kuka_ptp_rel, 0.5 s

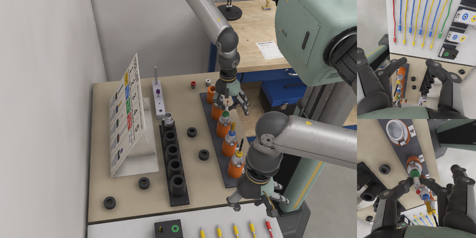R joints 95 19 -114 132 -66 -8 43, 297 -58 1029, -8 4 -100, -92 39 9, 8, tips 0 -14 145, 23 78 145, 0 12 146, -23 78 145. L joints 121 74 -121 120 -84 7 -46, 413 398 1133, -1 -1 -100, 100 0 -1, 40, tips 0 30 145, 23 -102 129, 0 -28 146, -23 -103 129. Torso joints 907. Base. Camera 706 761 1951, -17 -65 -74, -97 24 1

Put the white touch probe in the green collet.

R: PTP_REL {A1 -0.55, A2 -0.18, A3 -0.39, A4 -0.47, A5 0.20, A6 -0.58, A7 -0.36}
R: GRIP(0.0)
R: SET_thumb({thumb_x 0.0, thumb_y -8.7, thumb_z 4.0})
R: SET_middle({middle_x 0.0, middle_y 13.3, middle_z 6.8})
